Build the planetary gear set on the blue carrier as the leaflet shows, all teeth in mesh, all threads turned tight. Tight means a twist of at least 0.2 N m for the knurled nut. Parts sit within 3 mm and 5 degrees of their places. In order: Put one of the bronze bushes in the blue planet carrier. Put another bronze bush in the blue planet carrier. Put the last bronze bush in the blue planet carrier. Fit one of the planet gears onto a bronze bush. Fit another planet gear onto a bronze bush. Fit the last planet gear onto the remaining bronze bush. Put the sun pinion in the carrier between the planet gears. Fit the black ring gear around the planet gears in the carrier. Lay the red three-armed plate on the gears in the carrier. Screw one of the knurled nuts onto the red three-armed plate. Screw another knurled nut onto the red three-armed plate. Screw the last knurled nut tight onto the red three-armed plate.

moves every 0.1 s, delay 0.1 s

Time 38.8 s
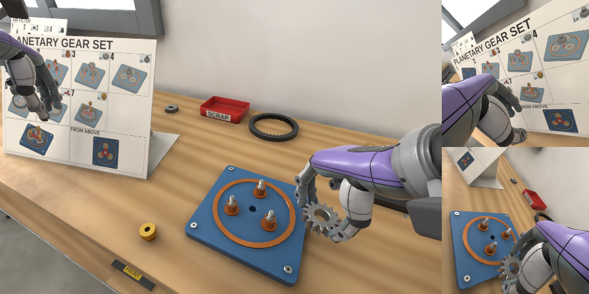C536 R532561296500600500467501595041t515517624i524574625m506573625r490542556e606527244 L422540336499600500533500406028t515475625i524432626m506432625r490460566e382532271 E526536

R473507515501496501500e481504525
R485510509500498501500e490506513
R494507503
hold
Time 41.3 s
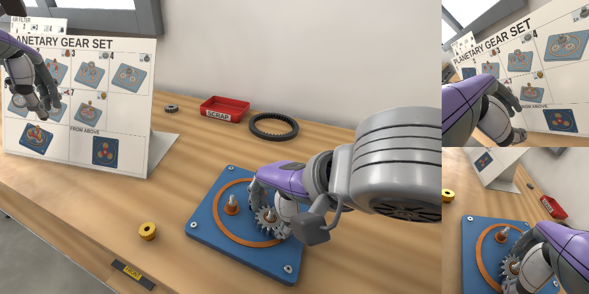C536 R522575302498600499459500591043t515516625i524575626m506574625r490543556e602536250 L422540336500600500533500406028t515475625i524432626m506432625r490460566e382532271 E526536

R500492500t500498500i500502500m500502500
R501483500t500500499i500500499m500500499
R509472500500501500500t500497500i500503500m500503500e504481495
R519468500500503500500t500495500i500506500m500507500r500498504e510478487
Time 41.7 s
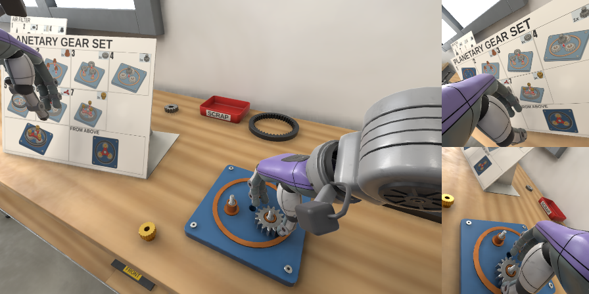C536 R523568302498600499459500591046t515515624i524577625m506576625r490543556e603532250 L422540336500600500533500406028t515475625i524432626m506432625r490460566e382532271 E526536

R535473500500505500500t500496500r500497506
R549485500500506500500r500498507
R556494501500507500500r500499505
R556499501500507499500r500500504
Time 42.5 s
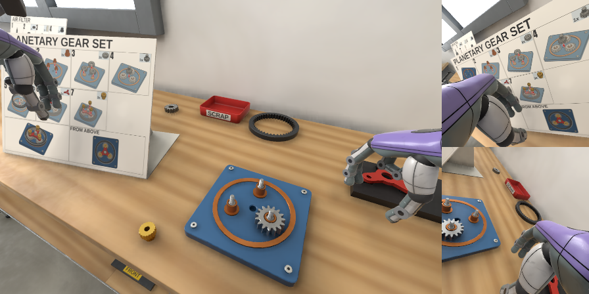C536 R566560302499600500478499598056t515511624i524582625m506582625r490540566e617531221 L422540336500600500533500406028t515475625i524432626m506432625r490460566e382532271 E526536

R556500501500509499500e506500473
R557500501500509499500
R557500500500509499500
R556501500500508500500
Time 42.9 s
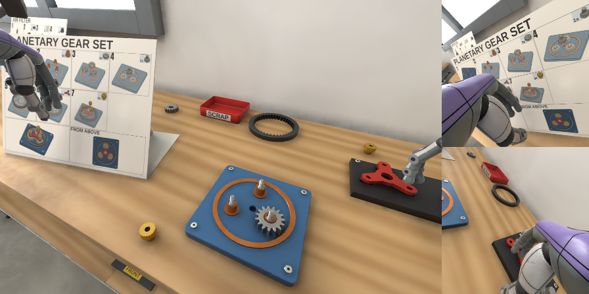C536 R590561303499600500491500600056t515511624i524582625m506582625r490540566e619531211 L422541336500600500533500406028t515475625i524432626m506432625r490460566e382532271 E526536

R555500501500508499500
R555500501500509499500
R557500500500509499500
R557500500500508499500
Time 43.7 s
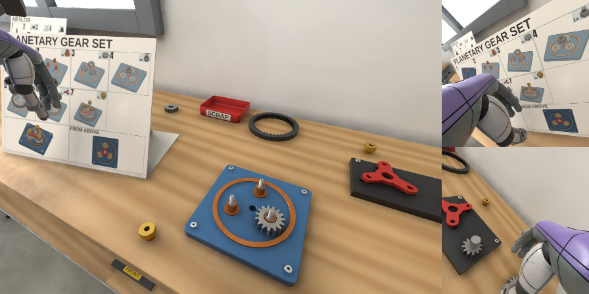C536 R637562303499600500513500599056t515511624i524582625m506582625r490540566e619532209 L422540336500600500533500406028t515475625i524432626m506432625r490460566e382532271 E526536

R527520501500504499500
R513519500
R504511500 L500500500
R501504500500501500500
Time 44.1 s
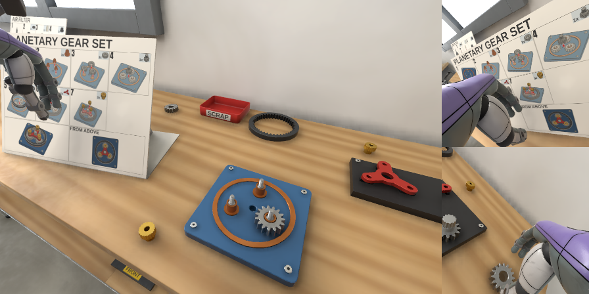C536 R644569303500600500517500599056t515511624i524582625m506582625r490540566e619534210 L422540336500600500533500406028t515475625i524432626m506432625r490460566e382532271 E526536

hold
hold
R500505500
R500511499
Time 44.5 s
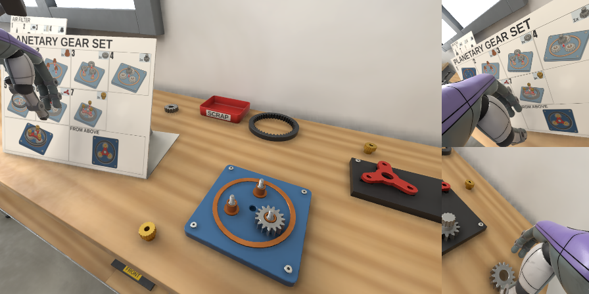C536 R644570303500600500517500598056t515511624i524582625m506582625r490540566e619535210 L422540336500600500533500406028t515475625i524432626m506432625r490460566e382532271 E526536

R500516499
R500518500
R500516500
R500512500t500503500i500497500m500497500
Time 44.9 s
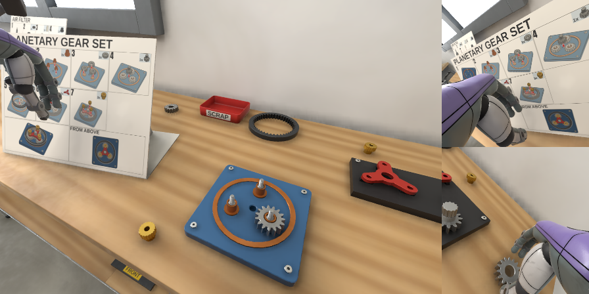C536 R645577303500600500517500598056t515511624i524582625m506582625r490540566e619537210 L422540336500600500533500406028t515475625i524432626m506432625r490460566e382532271 E526536

R500508500t500505500i500495500m500495500
R499505500t500505500i500495500
Rt500505500i500495500m500495500
R500501500i500495500m500495500
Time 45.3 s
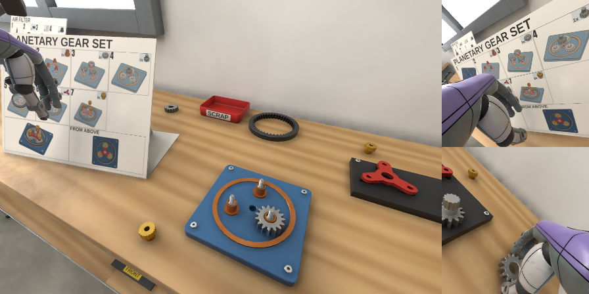C536 R644579303500600500517500598046t515516624i524577625m506577625r490540566e619538209 L422540336500600500533500406028t515475625i524432626m506432625r490460566e382532271 E526536

Rt500499500i500499500m500495500
Rt500503500i500499500m501500500
Rt500508499i499497499m500499499r500500498
Rt501513498i499495499m500497499r500500497
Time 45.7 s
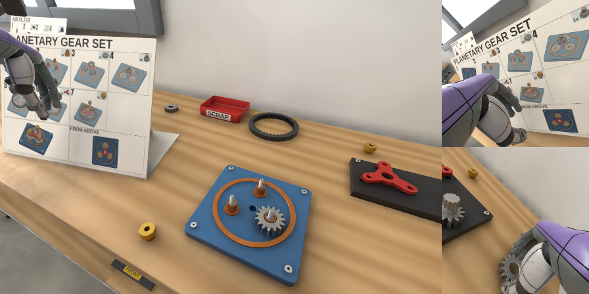C536 R644579303500600500517500598044t515517624i524575625m506575625r490540565e619538209 L422540336500600500533500406028t515475625i524432626m506432625r490460566e382532271 E526536

Rt501511499m500496499r500500497
Rt501511499i500494500m500494499r500500497
R500498500r500500497
R500492500i500493499r500500497
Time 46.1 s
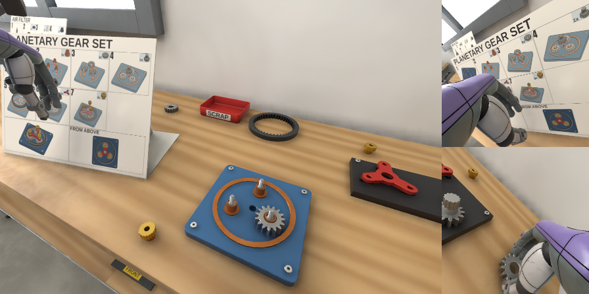C536 R644579303500600500517500598042t515518624i524575626m506574625r490540561e619538209 L422540336500600500533500406028t515475625i524432626m506432625r490460566e382532271 E526536

R499483500t500511498r500501497
R496471501500499500500e500487501
R489462501500498500500i499494499r500501498
R475463501500496500500
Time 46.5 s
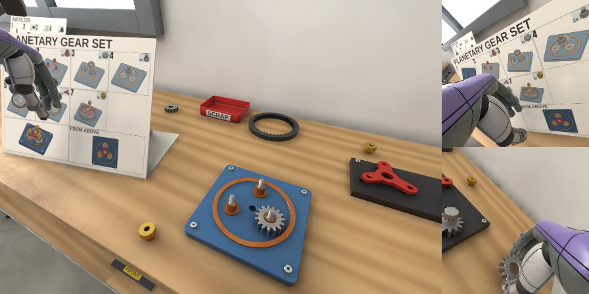C536 R642569303500600500516500599041t515518624i524575625m506574625r490541558e619534210 L422540336499600500533500406028t515475625i524432626m506432625r490460566e382532271 E526536

R461471502500495500500r500501498
R452483502500495500500
R448493502500494500500
R446498503500494500500
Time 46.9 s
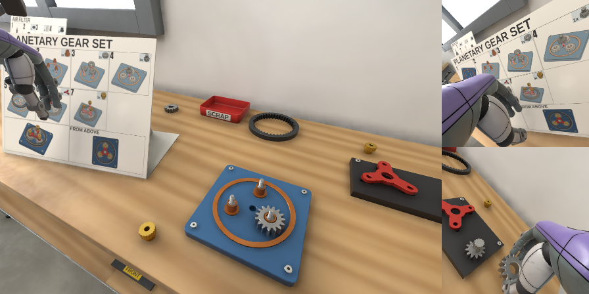C536 R624560304500600500509500600041t515518624i524575625m506574625r490542556e620532208 L422540336499600500533500406028t515475625i524432626m506432625r490460566e382532271 E526536

R445500503500494500500e500498502
R446500503500493501500e499497507
R445500502499493501500e499499509
R445499503500493501500e498498514
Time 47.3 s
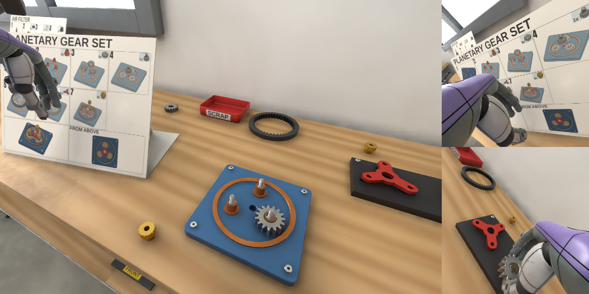C536 R601561305500600500499500600041t515518624i524575625m506574625r490542556e619531211 L422540336500600500533500406028t515475625i524432626m506432625r490460566e382532271 E526536

R446500503500493500500
R446499503500493500500
R447500502500493501500
R446500502500493501500
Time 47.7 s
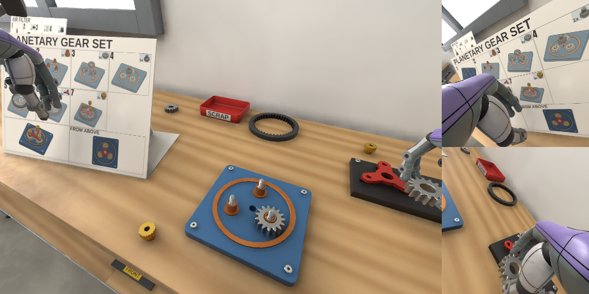C536 R578561306500600500489500599041t515518624i524575625m506574625r490542556e618531219 L422540336499600500533500406028t515475625i524432626m506432625r490460566e382532271 E526536

R446499503500493500500e492495528
R446499503500493500500e489492531
R445499503499493501500
R445500503500493501500
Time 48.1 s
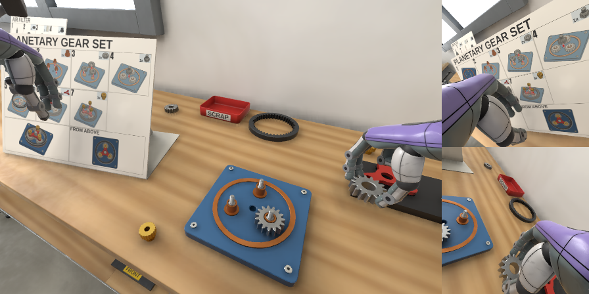C536 R555561307500600500479500598041t515518624i524575625m506574625r490542556e613529233 L422540336499600500533500406028t515475625i524432626m506432625r490460566e382532271 E526536

R446500503500494500500
R447500502500494500500
R446499502500494500500t502511498m500496499r500501500
R446500502500494500500e471493536
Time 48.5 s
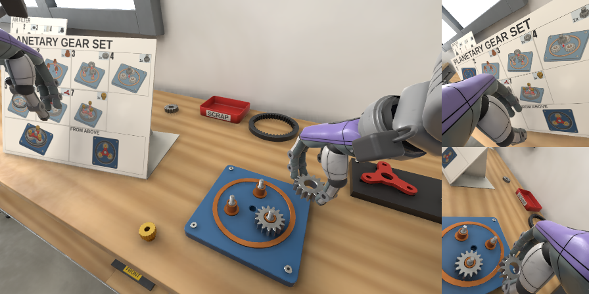C536 R532561308500600500470500595041t515518624i524575625m506574625r490543556e603528249 L422540336499600500533500406028t515475625i524432626m506432625r490460566e382532271 E526536

R448501503500495500500e470491533
R450502502500495501500
R456504502500496501500
R469507501501497501500
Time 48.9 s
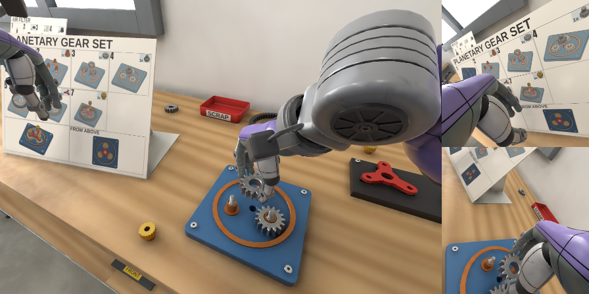C536 R513561309500600499464501593041t516518624i524575625m506574625r490543556e594526259 L422540336499600500533500406028t515475625i524432626m506432625r490460566e382532271 E526536

R482509501
R493506500500499500500
R498502500
R500500500
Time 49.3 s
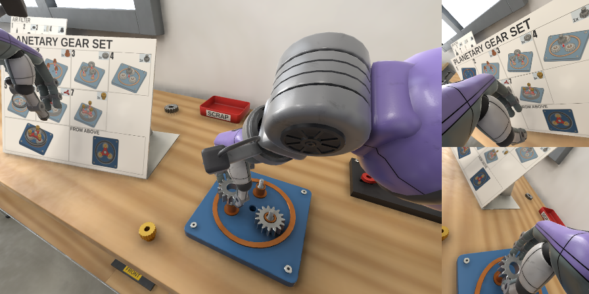C536 R506564309500600500462500593041t516518624i524575625m506574625r490543556e587527264 L422540336499600500533500406028t515475625i524432626m506432625r490460566e382532271 E526536

hold
Rt500511498
R501500500501497501500
R502501501501494501500
R502504501500495501500
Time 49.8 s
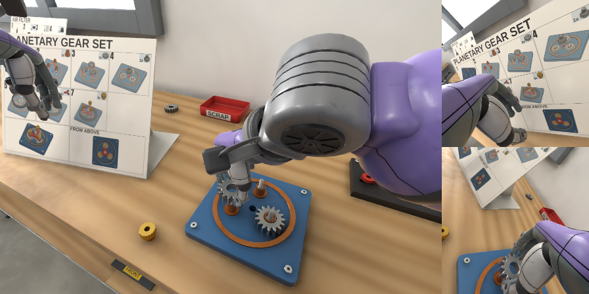C536 R506565310499600500460499591041t516518624i524575625m506574625r490543556e588528263 L422540336500600500533500406028t515475625i524432626m506432625r490460566e382532271 E526536

R500507500
R499511499
R500512499
R500510500
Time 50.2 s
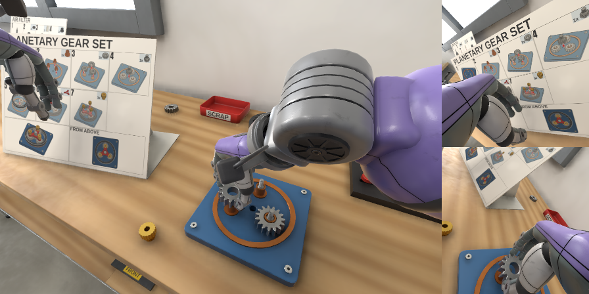C536 R506568310499600500457499590041t516518624i524575625m506574625r490543556e589531263 L422540336500600500533500406028t515475625i524432626m506432625r490460566e382532271 E526536

R500507501
R500507500
R500508500
R500509500
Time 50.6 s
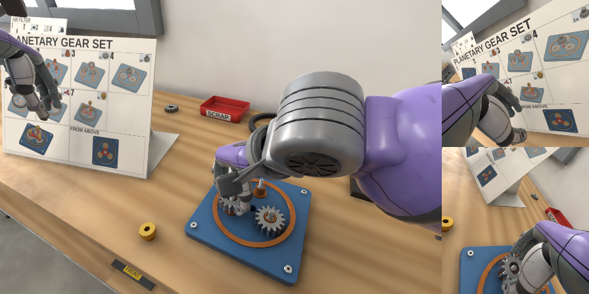C536 R506572310499600500457499590041t516518624i524575625m506574625r490543556e589533263 L422540336500600500533500406028t515475625i524432626m506432625r490460566e382532271 E526536

R500507500
R501505500
R500503501
R500501501
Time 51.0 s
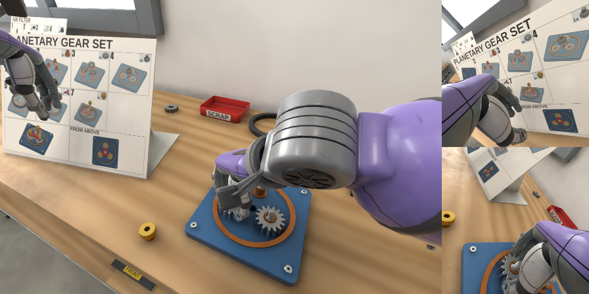C536 R507575310499600500457499590041t516518624i524575625m506574625r490543556e589535263 L422540336500600500533500406028t515475625i524432626m506432625r490460566e382532271 E526536

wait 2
R500501500500499500500t500506500i500497500m500498500
Rt499500500i500500501m500499500
Rt500499500i500501500m500501500
R500500500t500499500i500502500m500502500
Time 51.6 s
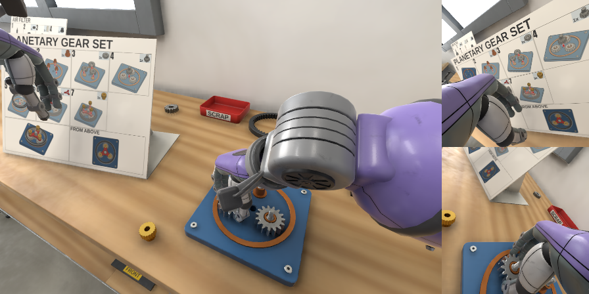C536 R506575310499600500456499590044t516516624i524576626m506574625r490543556e589535263 L422540336500600500533500406028t515475625i524432626m506432625r490460566e382532271 E526536

R500495500t500498500i500502499m500503500e500493500
R500487500t500497500i500503500m500503500
R500478500t500495500i500505500m500506500r500498504
R500472500t500497500r500499505
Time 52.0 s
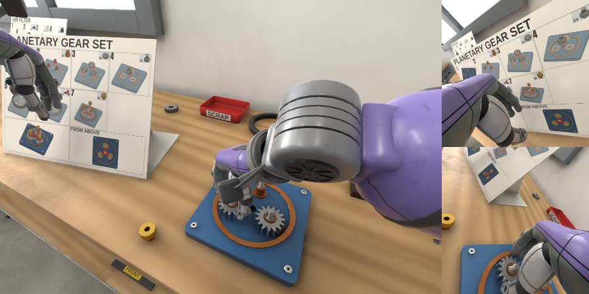C536 R506570310499600500456499590051t516513624i524580626m506579625r490543557e589531263 L422540336500600500533500406028t515475625i524432626m506432625r490460566e382532271 E526536

R500469500r500499505
R500470500t499500500r500499505
R500475500r500499504
R500483500r500499503
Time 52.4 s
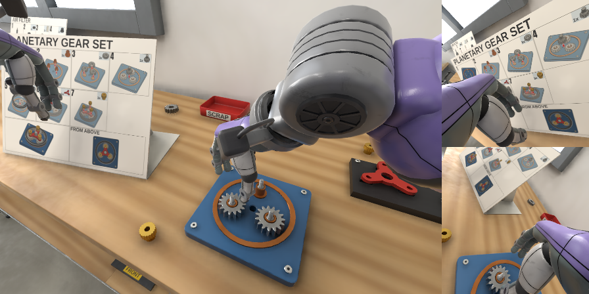C536 R507558310499600500456499590055t515511624i524582626m506582625r490541564e588525263 L422540336500600500533500406028t515475625i524432626m506432625r490460566e382532271 E526536

R500492500r500499502
R500497500
hold
hold
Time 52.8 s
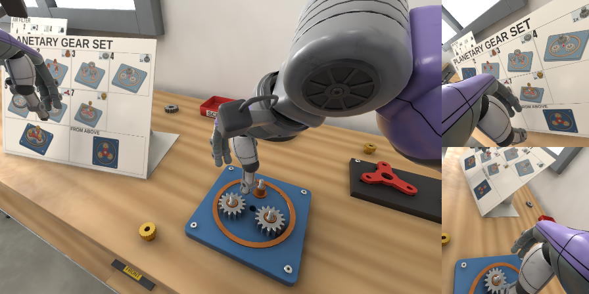C536 R507556310499600500456499590055t515511624i524582626m506582625r490540566e588524263 L422540336500600500533500406028t515475625i524432626m506432625r490460566e382532271 E526536

hold
R500497500 L500496500e500496498
R500491500e497500501 L500490500e498486495
R500483499e495499502 L500484499501500499500e497477493
R500478500e495495501 L500479499e498473494
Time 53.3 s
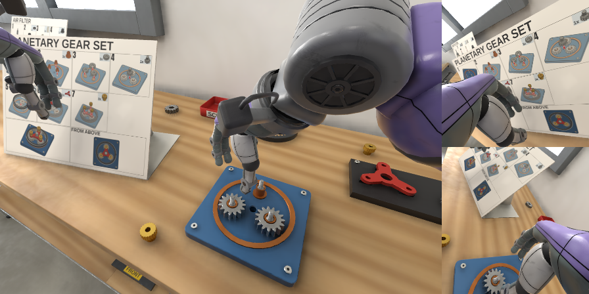C536 R507555310499600500456499590055t515511624i524582626m506582625r490540566e587526264 L422540336500600500533500406028t515475625i524432626m506432625r490460566e382530270 E526536

R500474500501500499500e494490501 L500474499e499472498
R500473500e494487500 L500472500e500472500
R500475500e495486500 L500474500e500473499
R500481500e497487499 L500481500e499477498
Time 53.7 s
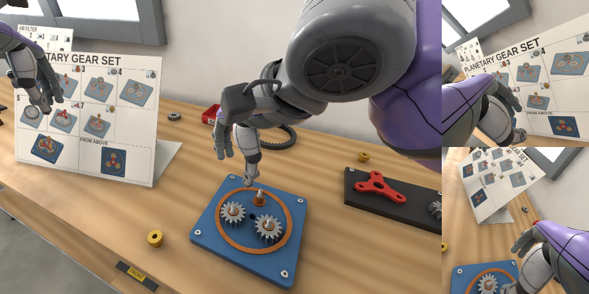C536 R508553312500600501456499590055t515511624i524582626m506582625r490540566e586529266 L423538338500600501533500406028t515475625i524432626m506432625r490460566e382527271 E526536

R500481500e497486498 L500482500e499479498
R500478500e497485498 L500478501e499477499
R500477500e497483498 L500477500e499475498
R500477500e496483498 L500477500e499475498
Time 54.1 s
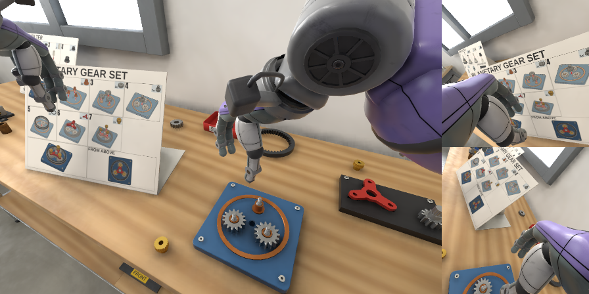C536 R509553314500600501456499590055t515511624i524582626m506582625r490540566e585532267 L424538340500600501533500406028t515475625i524432626m506432625r490460566e383526272 E526536

R499476500e496483498 L500476500e499474498
R499477500e496483498 L500476500e499474498
R500478500e496483497 L500477500e499475498
R501477500e496484497 L500477500e499474498
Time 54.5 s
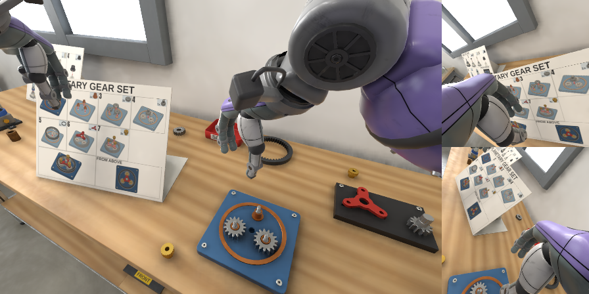C536 R509553316500600501456499590055t515511624i524582626m506582625r490540566e585534268 L425537342500600501533500406028t515475625i524432626m506432625r490460566e384525274 E526536

R501481500e496487496 L500481500e498474496
R500488501e496490495 L500487501e497473493
R500495501499500501500e496498497 Le498480494
Re498504500 L500500500499500501500e499491497
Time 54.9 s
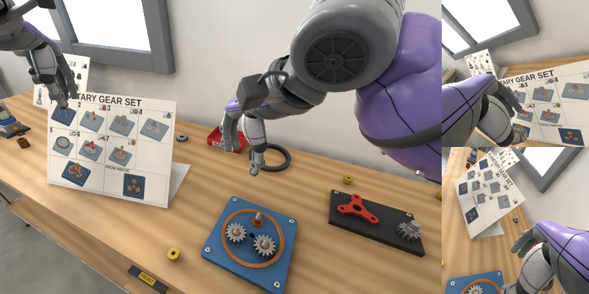C536 R511555318500600501456499590055t515511624i524582626m506582625r490540566e584539269 L426540344500600501533500406028t515475625i524432626m506432625r490460566e384526275 E526536

R500501500 L500501500
hold
hold
hold
